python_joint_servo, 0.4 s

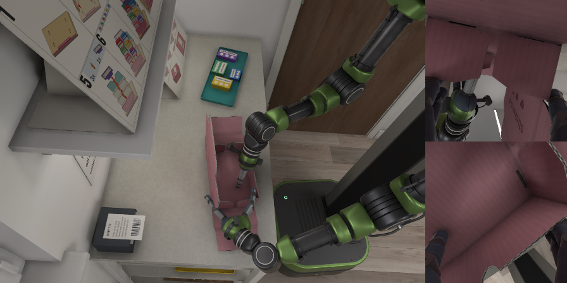R joints -25 8 86 15 -73 143, 477 -25 836, -12 -22 -97, -48 -84 25, 126, tips 0 -75 145, 12 74 147, -12 74 146. L joints 14 11 58 84 -60 160, 554 104 875, -1 -97 -24, 99 2 -11, 126, tips 0 79 144, 12 -75 146, -12 -74 146. Torso joints 709. Base. Camera 712 508 1823, -10 -55 -83, -99 8 7
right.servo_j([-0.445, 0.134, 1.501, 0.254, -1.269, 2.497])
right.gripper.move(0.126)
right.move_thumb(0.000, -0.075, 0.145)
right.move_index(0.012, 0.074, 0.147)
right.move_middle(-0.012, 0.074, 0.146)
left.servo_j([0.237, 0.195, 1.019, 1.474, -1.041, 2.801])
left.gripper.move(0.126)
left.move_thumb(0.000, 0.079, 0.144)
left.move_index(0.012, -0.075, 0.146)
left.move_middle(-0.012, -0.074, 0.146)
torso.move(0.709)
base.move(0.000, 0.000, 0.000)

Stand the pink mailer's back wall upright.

right.servo_j([-0.460, 0.168, 1.423, 0.212, -1.292, 2.512])
right.gripper.move(0.117)
right.move_thumb(0.000, -0.069, 0.148)
right.move_index(0.012, 0.072, 0.148)
right.move_middle(-0.012, 0.073, 0.146)
left.servo_j([0.227, 0.220, 0.950, 1.515, -1.038, 2.725])
left.gripper.move(0.119)
left.move_thumb(0.000, 0.073, 0.146)
left.move_index(0.012, -0.074, 0.147)
torso.move(0.708)
